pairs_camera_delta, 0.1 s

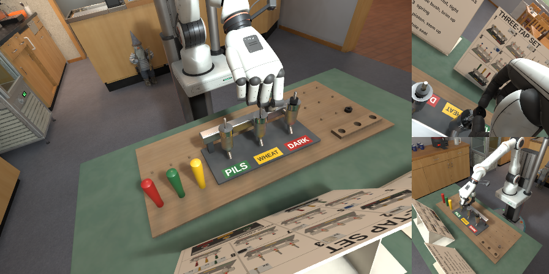R 147 -84 535, 15 70 70, 34 63 -70, 7, tips 24 46 154, 26 85 156, 9 64 89, -14 60 80, -31 60 73. Base. Camera 518, -14 -70 -70

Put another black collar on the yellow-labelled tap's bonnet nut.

position x=+2 y=+12 z=+13 grip=-7 thumb thumb_x=+1 thumb_y=+5 thumb_z=-2 index index_x=+0 index_y=-4 index_z=-3 middle middle_x=+0 middle_y=+0 middle_z=+0 ring ring_x=+0 ring_y=+0 ring_z=+0 little little_x=+1 little_y=+0 little_z=+0
